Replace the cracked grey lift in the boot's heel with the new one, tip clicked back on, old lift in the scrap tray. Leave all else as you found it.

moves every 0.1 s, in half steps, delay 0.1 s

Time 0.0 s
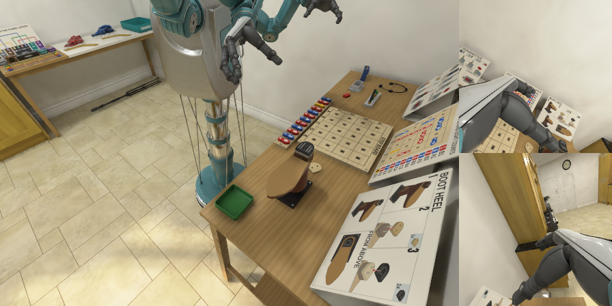C544 R516551368549551430418500443096t515488623i521606624m504606625e462490390 L587553481473534410404491526096t515512623i521394624m504394625e557588579

hold
B499496495
B498486483
B496473468
B494461454
B492452442
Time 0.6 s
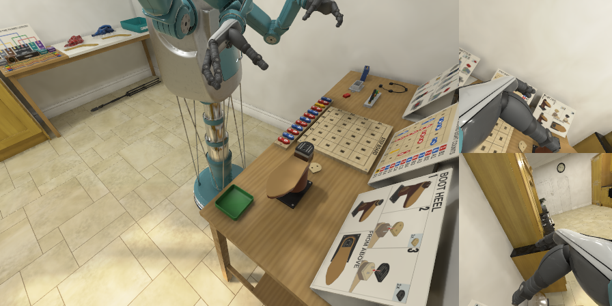C544 R503551359544551426414500449096t515488623i521606624m504606625e453490386 L582553467466533412406491532096t515512623i521394624m504394625e558588569

B490447435
B489445433
B490447436
B491452441
B493460451
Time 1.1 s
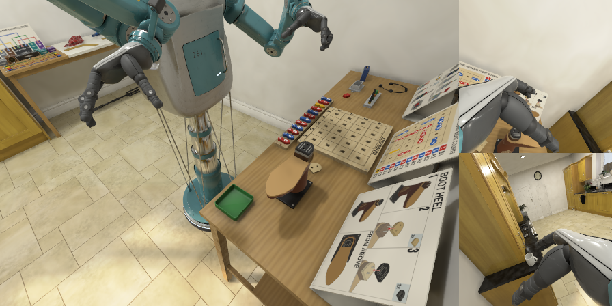C544 R448551330525551418404500471096t515488623i521606624m504606625e408490369 L551553415446534423417491555096t515512623i521394624m504394625e554588522

B495470464
B497483479
hold
hold
hold
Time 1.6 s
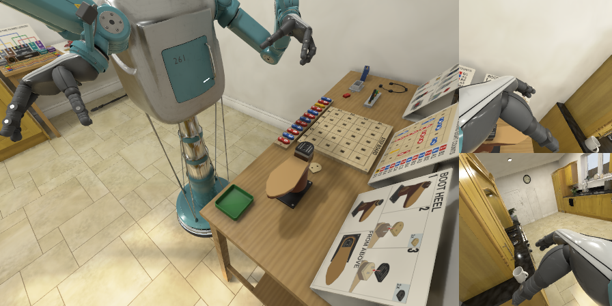C544 R426551324517551416402500481096t515488623i521606624m504606625e385490366 L536553399439534429422491562096t515512623i521394624m504394625e548588500

hold
hold
hold
hold
hold
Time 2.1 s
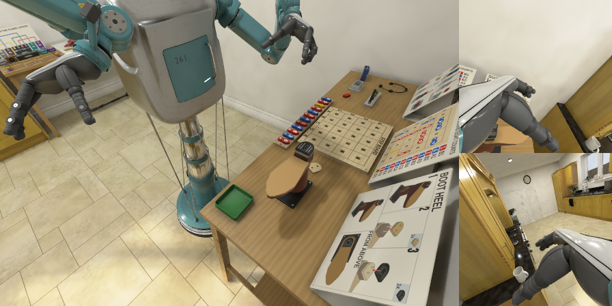C544 R426551324517551416402500481096t515488623i521606624m504606625e386490366 L537553399439534428422491562096t515512623i521394624m504394625e549588501

hold
hold
R500502500 L500502500
R502510501e509496511 L502512501e498512499
R501524498e517500517 L502526501e500528497
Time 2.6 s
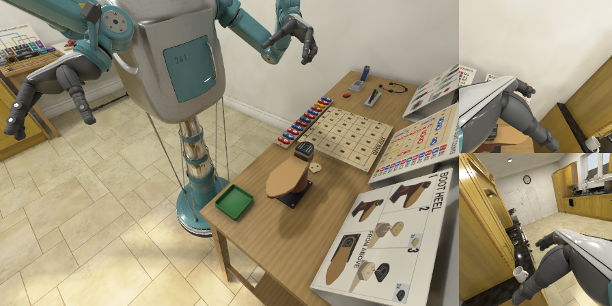C544 R427551324517551416402500481096t515488623i521606624m504606625e386490366 L537554399439534428422491562096t515512623i521394624m504394625e549588501

R501538498e519512518 L501538498e501540496
R501548498e526516519 L500548497e500548497
R501554498502500501500e539512522 L500554497e497552500
R503550497e531518516 L500550500e500548500
R504546498e517532504 L502542501e503544497
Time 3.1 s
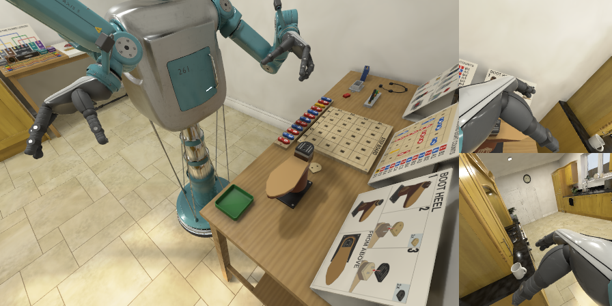C544 R427565324516552416402499481096t515488623i521606624m504606625e394494371 L537567399439534428422491562096t515512623i521394624m504394625e548601501

R504550495502500501500e511542493 L500542500e503546497
R504550495e509544492 L498542499e503546497
R504546495503500503500e508544494 L500542500e504544495
R505546497e508544494 L502540501e504544495
R505548497502500501500e509544492 L500540500e505544497
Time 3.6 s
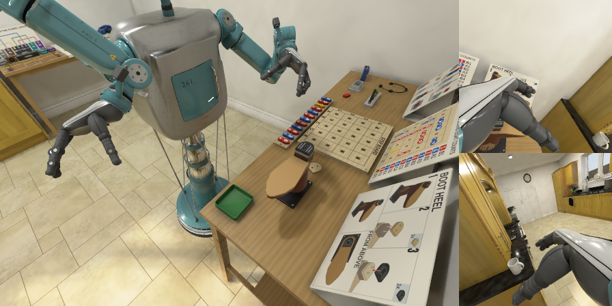C544 R428576323515553417402498481096t515488623i521606624m504606625e396503370 L537577399439534428422491562096t515512623i521394624m504394625e549611500

R505550494502500501500e511546491 L500542500e505544497
R505546494502500501500e506544492 L500540500e505544494
R504538495502500501500e501540498 L499530502e509540489
R501522498502500501500e499528502 L499516502e509526489
hold
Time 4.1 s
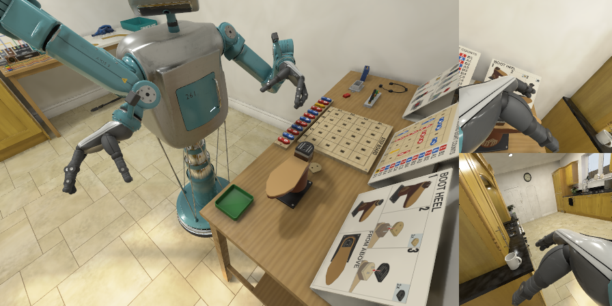C544 R429588322515554417402497481096t515488623i521606624m504606625e398515368 L537587399439534428422491562096t515512623i521394624m504394625e550622499

hold
hold
hold
hold
R497504503502514479500t500505501i500495501m500495500e464528480 L498498499498508480500t500496501i500505501m500505500
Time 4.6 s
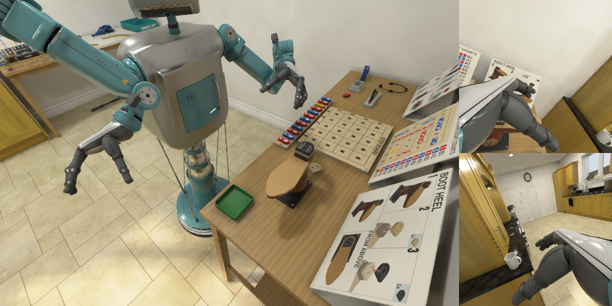C544 R429588322515555417402497481096t515488623i521606624m504606625e398516369 L537587399439534428422491562096t515512623i521394624m504394625e551624498

R492506506506530455500t500510501i500490501m500489500 L498496499500516460500t500490501i500510501m500511500
R488506505508536447500t500511501i500488501m500488500 L501498498499520452500t500489501i500512501m500512500
R492506506508536447500t500513500i500488500m500488500e443532493 L503500500499520452500t500491500m500506500
R495506509508536447500t500504500i500498500m500499500e446532496 L506500502499518452500t500491501i500505501m500502500
R494506508510536448500t500514501i500492501m500496500e451524505 L507502501499518452500t500498500i500501500m500502500
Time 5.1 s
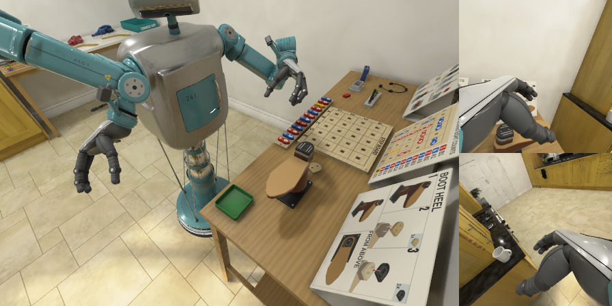C544 R427589323514554417408537508074t515502624i521591626m504592625e385523365 L538587399445555437434519573079t515500624i521407626m504405625e555618499

R495506506511536449500t500502500i500498500m500496500 L509504502499518452500t500496500i500502500
R498506506513534448500t500510500i500494500m500496500 L512506505500518450500t500486500i500508500m500505500
R501506508514534449500t500497499i500503499 L515508504502518452500t500499500i500501500m500503500
R502506507517534449500i500501500m500499500 L516510506502518452500t500494500i500504500m500504500
R505508507517534449500 L522514508502518452500t500507499i500497499m500501500
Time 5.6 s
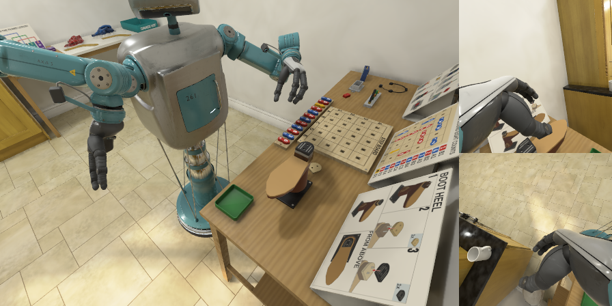C544 R427591325513557419443571540065t515509624i521588626m504589625e371533366 L542589400465575444462543582065t515491625i521412626m504409625e559612502

R508508509517534449500 L526516509502518452500
R511508509521532450500 L531522513503518453500m500499500
R515508510523530451500e464552506 L540526515503516453500
R521508510524530450500e470536514 L547532519503516453500
R525508511524530450500 L556536524505514454500
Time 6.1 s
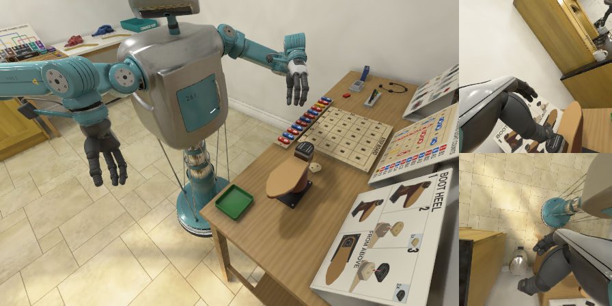C544 R430594328519565427501575566068t515505624i521588626m504589625e358550367 L553596404496586450500550586071t515496624i521410625m504410625e562606510

R529510512529528451500 L565542526505512457500
R538512514530526452500 L570546528505512463500
R548512514532524453500 L576550531506512468500
R561514518534524453500 L581552534505510475500
R577518523539522457500 L584552537504506480500
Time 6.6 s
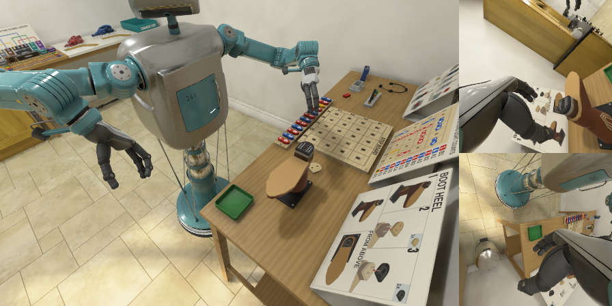C544 R441597332532572438542548577068t515505624i521588626m504588625e354554370 L571607411517586452523543587072t515496624i521410625m504410625e561604519

R593520526541520461500 L581550537503504484500
R606522530541518470500 L569542533502504491500
R615522532541518477500 L553532524500504494500
R616520533537518484500 L531520513
R612518535533518492500
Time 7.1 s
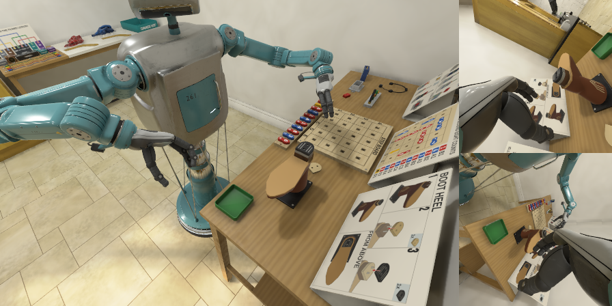C544 R468602340544580460565503576068t515505624i521588626m504588625e363569357 L589618420524585452531540586072t515496624i521410625m504410625e559605525

R614518536533520499500
R618522540531524503500e627578458
R623522544532530506500
R622520545530534507500
R617520547529538509500
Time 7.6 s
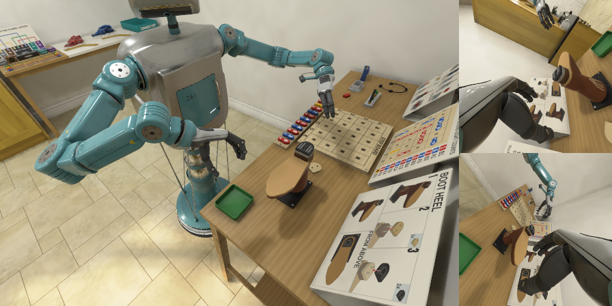C544 R499608351535591477581483557068t515505624i521588626m504588625e395593344 L589618420524585453531540586072t515496624i521410625m504410625e559605525

R615522547528542510500
R612524550525546511500
R609524551524552512500
R604522551522556511500
R598522551519560511500
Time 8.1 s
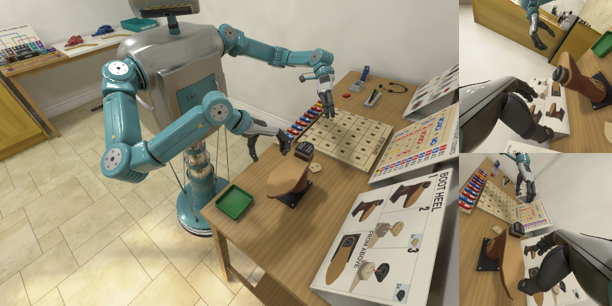C544 R532615367516598490598484509068t515505624i521588626m504588625e437600349 L589618420524585453531540586072t515496624i521410625m504410625e559605525

R592522552517562511500
R586522550514562509500e607484562
R579524549511564509500e598480570
R575522545509564508500e595478583
R568520544506560508500e587470586
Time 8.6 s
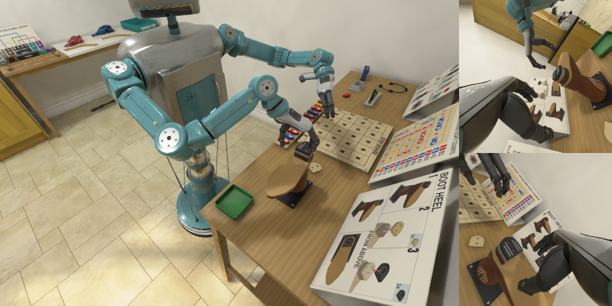C544 R554620380504600498588496452068t515505624i521588626m504588625e466596367 L589618420524585453531540586072t515496624i521410625m504410625e559605525

R554518538505552507500e572458576
R530512520502532504500
hold
R500502497500502500500
hold
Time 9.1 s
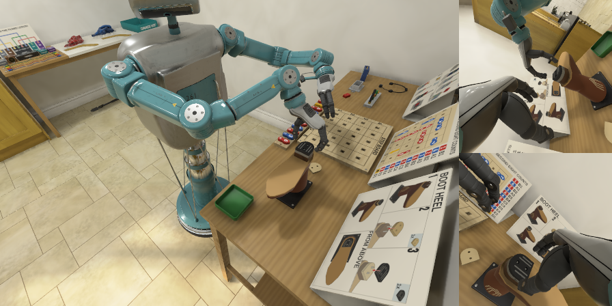C544 R561623386500600500573500432068t515505624i521588626m504588625e476591378 L589618420524585452531540586072t515496624i521410625m504410625e559605525

R500500500
hold
hold
hold
hold
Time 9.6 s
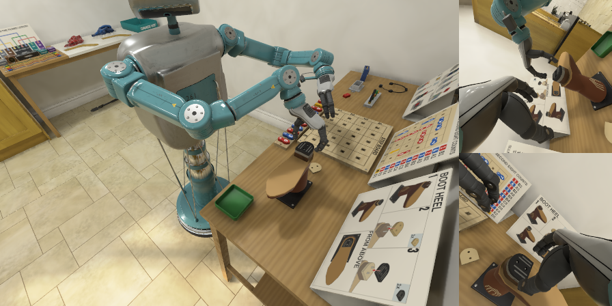C544 R561623386500600500573500432068t515505624i521588626m504588625e476591378 L589618420524585452531540586072t515496624i521410625m504410625e559605525

hold
R502518504e498498499
R504534508500498500500e498498496
R503536505e497498495
R502530501e498496493
R500518500e498496496
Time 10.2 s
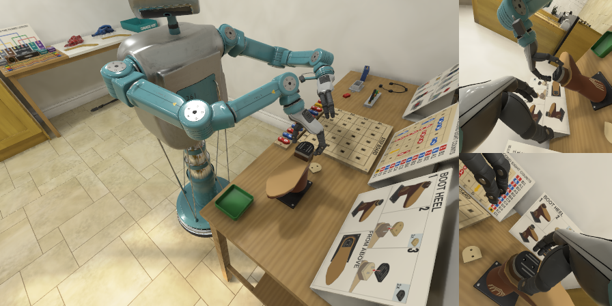C544 R562629387500600500574500433068t515505624i521588626m504588625e476590377 L589619420524585452531540586072t515496624i521410625m504410625e559605525

hold
R500500500
hold
Rt500504501m500497500
Rt500510501i500494500m500492500
Rt500513500i500490500m500488500
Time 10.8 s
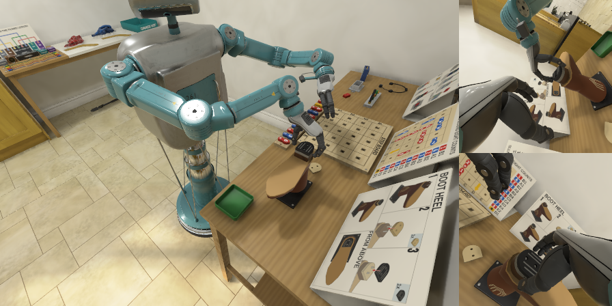C544 R562630387500600500574500433065t515507624i521588626m504587625e475590377 L589618420524585452531540586072t515496624i521410625m504410625e559605525

Ri500490500m500488500
Rt500509500i500489500m500488500
Rt500498500i500495500m500499500
Rt501510499i500494499m500496499
Rt502523495i499487497m500493497
R499500502t502533491i499481495m500489496
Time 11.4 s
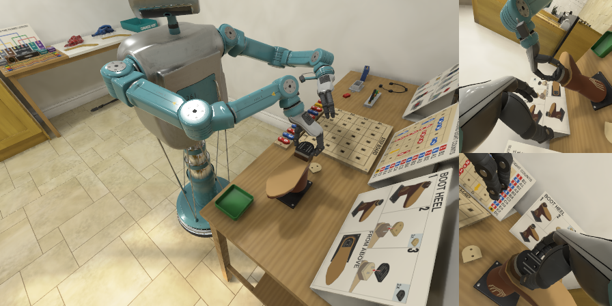C544 R562630387500600500574500433047t515516625i521578626m504578626e475590377 L589618420524585452531540586072t515496624i521410625m504410625e559605525

R500494500t502531492
R500488500t502532491i500478495m500486497e501486496
R500482500e502478494
R499480502e502476494
R500478500e504470495
R501474498e501470496
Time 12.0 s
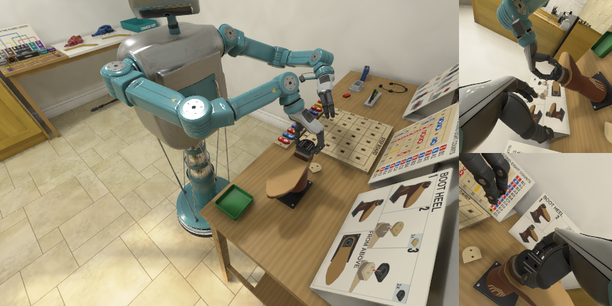C544 R562628387500600500574500433046t515517624i521577625m504578626e476586376 L589618420524585452531540586072t515496624i521410625m504410625e559605525

R500480500e500480497
Re501488498
hold
hold
R493484489498496496500 L483502486505504494500
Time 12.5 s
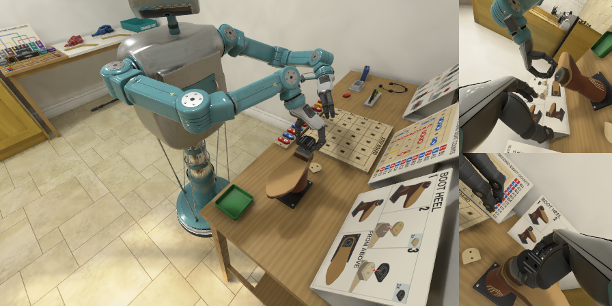C544 R562624387500600500574500433046t515517624i521577625m504578626e476581375 L589619420524585452531540586072t515496624i521410625m504410625e559605525

R484470473496494492500e474484460 L465506467510510488500
R466474445492488485500 L446510449514516483500
R452486423487482478500 L434516439517522480500
R445494414485480474500 L428516434518524479500
R443494412484480473500e392516417 L426516432518524476500
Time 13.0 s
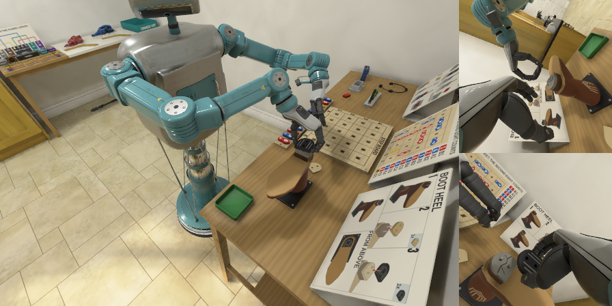C544 R556619376511599494579488440046t515517624i521577625m504578626e465581362 L579621410529586458545527585072t515496624i521410625m504410625e561606516

R442496411484478473500e386514427 L428516434518522476500
R443496410485478474500e383516440 L431514436517522477500
R444498411485480474500e380518453 L443512449514518483500
R446494415485480474500 L460508464510514488500
R454496430487484478500 L479506482
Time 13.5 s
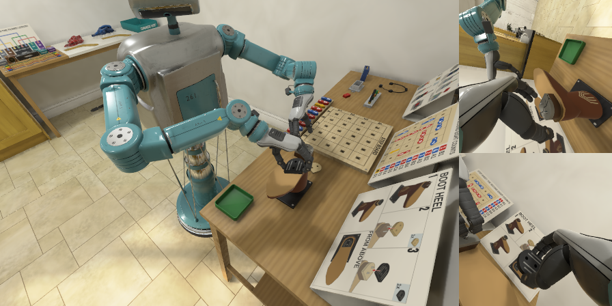C544 R542617352537591484582459460046t515517624i521577625m504578626e435585344 L561625394538585464564503577072t515496624i521410625m504410625e562606495

R469498447490488484500 L492502494501502498500
R485500471
R495500490500498497500 L502500501
hold
hold
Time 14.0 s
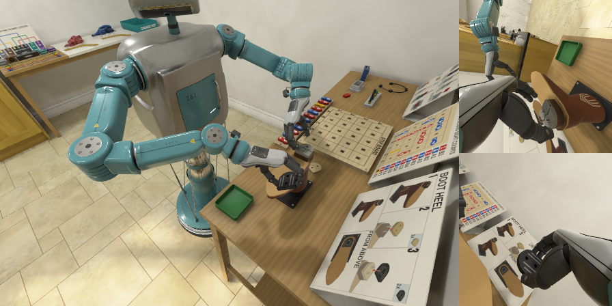C544 R535617341550585482580447471046t515517624i521577625m504578626e420588341 L559626392540585465567499575072t515496624i521410625m504410625e561606492

hold
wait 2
L509518492
L517534486
L519538484497500500500
L514530486
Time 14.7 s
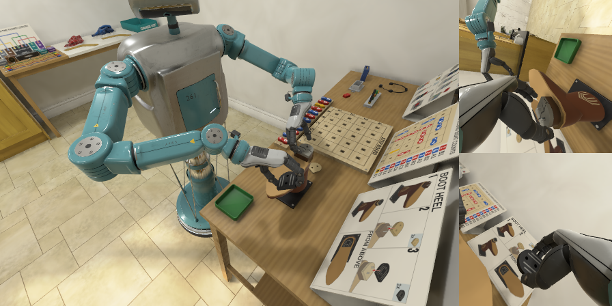C544 R535617341550585482580447471046t515517624i521577625m504578626e420588341 L561630390539585465567500575072t515496624i521410625m504410625e561607491

R500498500 L508518491
L503506497
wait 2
Lt500495500i500504500m500503500
Lt500490500i500510500m500508500
Lt500486500i500513500m500512500
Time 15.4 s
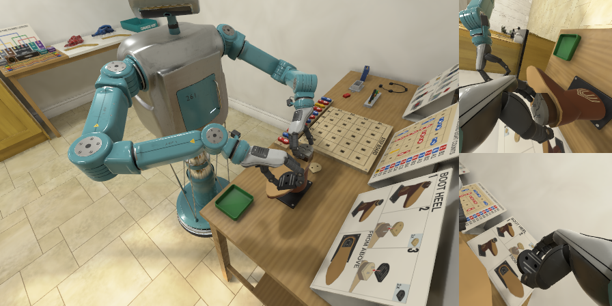C544 R535616341550585482580447471046t515517624i521577625m504578626e420588341 L562633388540585464567500575071t515496624i521411625m504410625e560609490

Lt500487500i500513500m500512500
Lt500499500i500501500m500500499
Lt500495500i500503500m500499500
Lt501488499i500507499m500501499
Lt501485498i500510499m500504499
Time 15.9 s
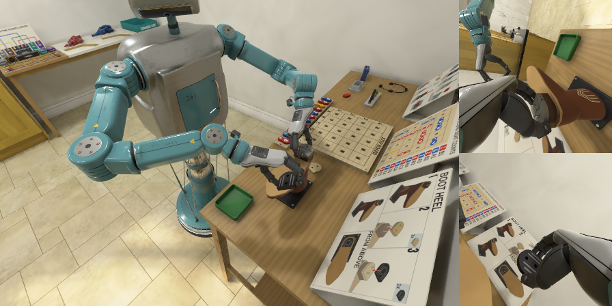C544 R535616341550585482580447471046t515517624i521577625m504578626e420588341 L562633388540585464567500575053t515487624i521419625m504418625e560609490

L500496500
L500480500t501484498i499513499m500506500
L500460500
L496448499
L488446498500502500500
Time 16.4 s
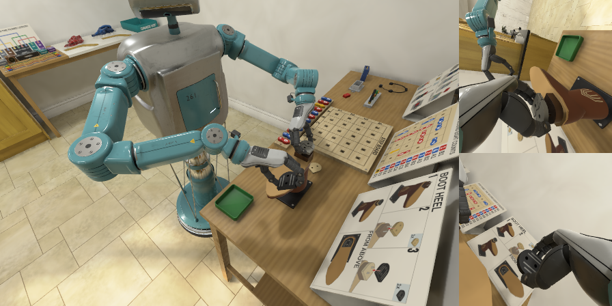C544 R535616341550585482580447471046t515517624i521577625m504578626e420588341 L562628388540585464567500575051t515486624i521420626m504419626e560607490

L464458496504506501500
L438474492506510502500
L415490489505514504500
L401502487505518504500
L397508486506518505500
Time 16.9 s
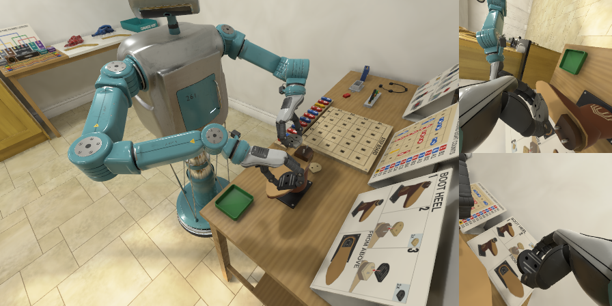C544 R535616340550585482580447471046t515517624i521577625m504578626e420588341 L547620386535586464573499569051t515486624i521420626m504419626e561604484

L397512486506518505500
L401522484506518505500
L405534482507518504500
L414550477507518504500
L425564474506520505500
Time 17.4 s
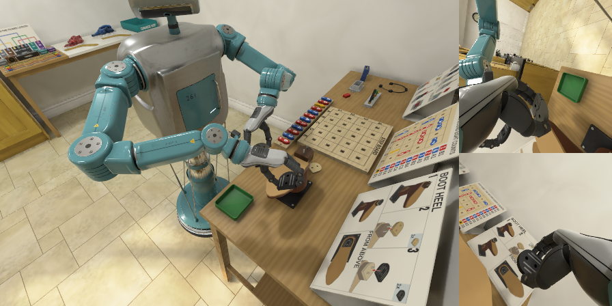C544 R535616341550585482580447471046t515517624i521577625m504578626e420588341 L520627382526590464583498556051t515486624i521420626m504419626e555607473

L440578472505518504500
L451586471505516504500
L459590471505516504500
L462594471505516504500
L465594470505516504500
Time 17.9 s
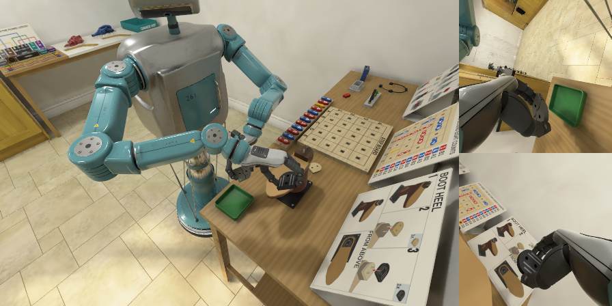C544 R535616341550585482580447471046t515517624i521577625m504578626e420588341 L506649375517592466591499541051t515486624i521420626m504419626e545615465

L466590472505514504500
L471572478503512503500
L479552485502508501500
L489528491
L498510496500502500500
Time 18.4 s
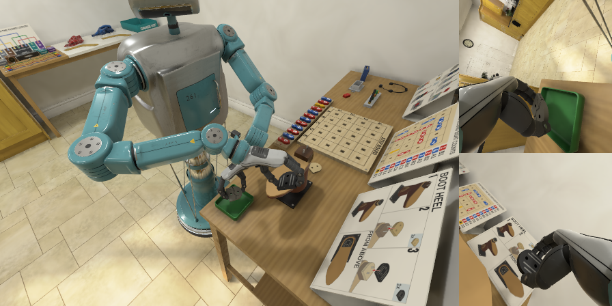C544 R535616340550585482580447471046t515517624i521577625m504578626e420588341 L498668369511594468595500532051t515486624i521420626m504419626e533620458

L500500500
hold
Rt503532491i498479495m501486496
hold
hold
